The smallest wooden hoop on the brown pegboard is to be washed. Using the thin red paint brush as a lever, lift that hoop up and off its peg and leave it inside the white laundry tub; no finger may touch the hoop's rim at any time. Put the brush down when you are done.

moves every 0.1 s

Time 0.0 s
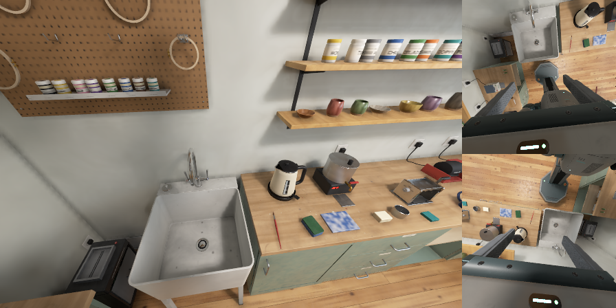C535 R541483336500600500401500487128e577457270 L458483314500600500599500512128e415458254 E493535

R500499498 L500499498
E510493
E534477
E562458
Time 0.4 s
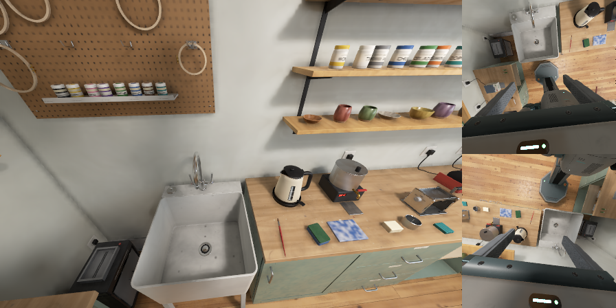C533 R549484332500600500400500494128e579459265 L464484316500600500600500506128e417459259 E496533

E578448
E571453
hold
hold
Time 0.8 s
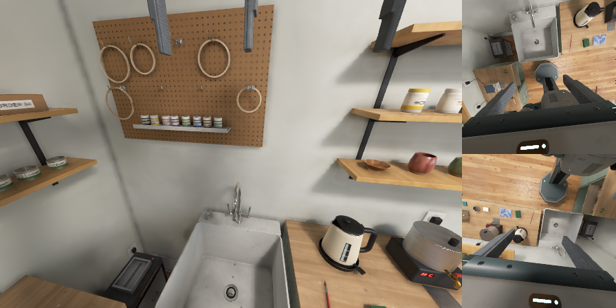C522 R575488314500600500402500521128e587463241 L489488321500600500598500479128e429463278 E512522

hold
hold
hold
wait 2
R498506499500501501500e508503502
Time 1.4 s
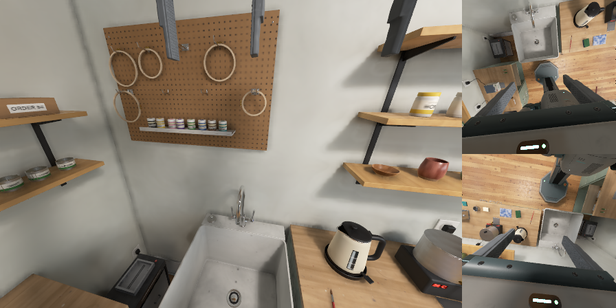C522 R577489313500600500403500522128e587463240 L491488321500600500597500478128e430463279 E513522

R496514499500501502500e519507502
R494529500500502505500e536513502
R492542501500503507500e550521504
R490555502500505510500e561529507
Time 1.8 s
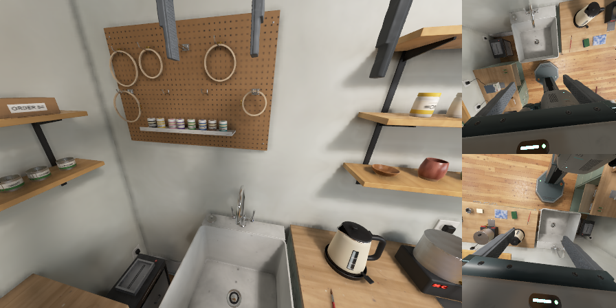C522 R575499314495600500403495525128e597467240 L491488322500600500597500478128e430463280 E513522

R488562502500506511500e565537510
R487566503500506512500e565544514
R486566503500506512500e562548517
R485566503501506512500e553545514
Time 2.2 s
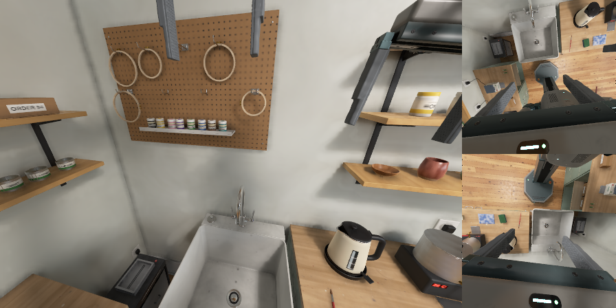C522 R570521315482598501407483532128e618480243 L491488322500600500597500478128e429463279 E513522

R485565502501506512500e544540508
R485566502500506512500e535535504
R485566502500506512500e531533504
R485566503500506512500e528533505
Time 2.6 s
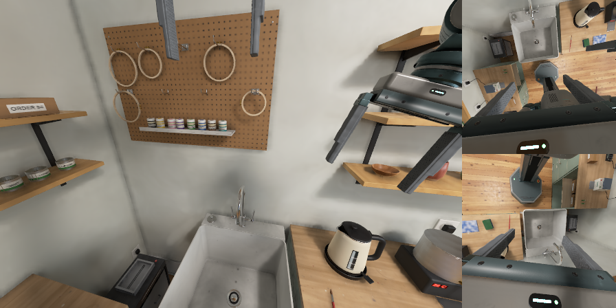C522 R566544317469595503412471538128e632492245 L490488321500600500597500478128e429463279 E513522

R485566504500505512500e527533506
R486566504500505512500e524534507
R487566504500506512500e522534508
R486566504500506511500e521535508 L498500499
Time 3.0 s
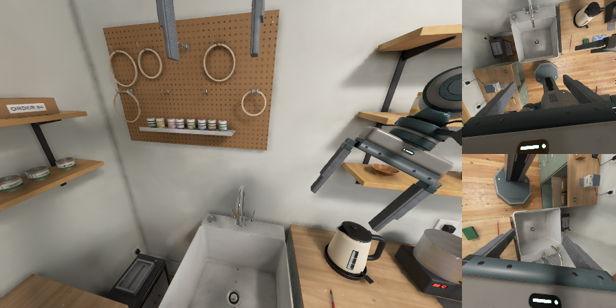C522 R562564318458591505419460543128e640503246 L491488321500600500597500478128e429463279 E513522

R486566504501506511500
R486566504501506511500e522547514
R486565504501506511500
R487565504500506512500
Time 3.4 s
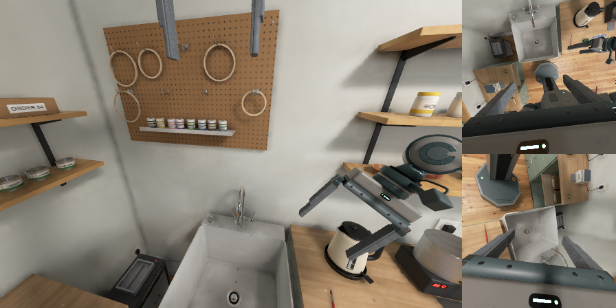C522 R557589320446584509429449548128e647517250 L490488321500600500597500478128e429463279 E513522

R487565504500506511500
R487566504500506511500e515552513
R487565504500506511500e512553514
R487565504501506511500e509553514
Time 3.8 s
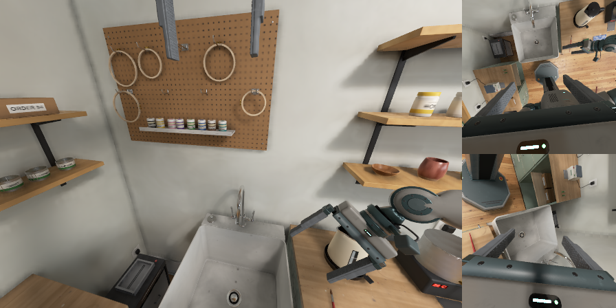C522 R553609322437577512438441553128e652534254 L490488321500600500597500478128e429463279 E513522

R487564504501506511500e506548513
R488561503501506510500e503546513
R489556504500506509500e502543512
R492543503500504507500e501535509
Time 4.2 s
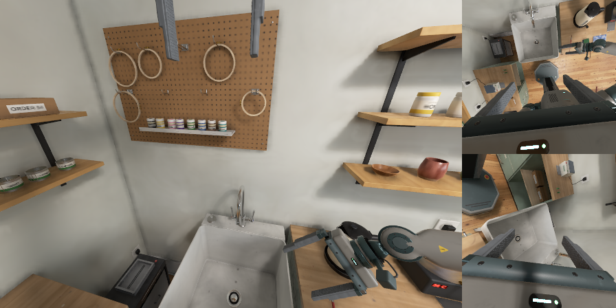C522 R549633323428567517451434557128e654550258 L490489321500600500597500478128e429463279 E513522

R494530502500503505500e501527505
R496515501
hold
R498500499
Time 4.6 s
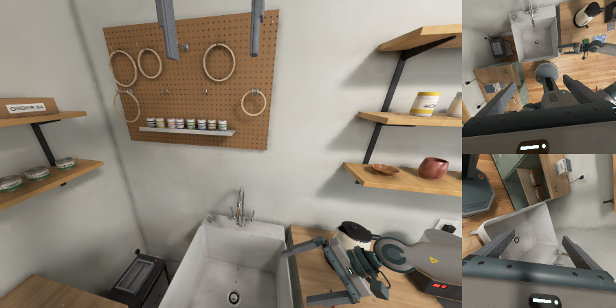C522 R548638324426565518455432557128e654557260 L490488321500600500597500478128e429463279 E513522

hold
hold
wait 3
R498498498
hold
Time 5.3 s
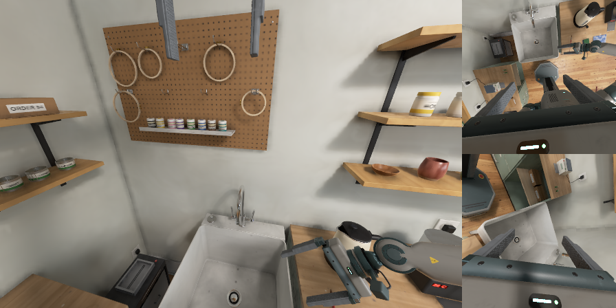C522 R548638324426565518454432557128e654557260 L490488321500600500597500478128e429463279 E513522

hold
R498499499
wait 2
R498499500500501501500
R497500502498505503500
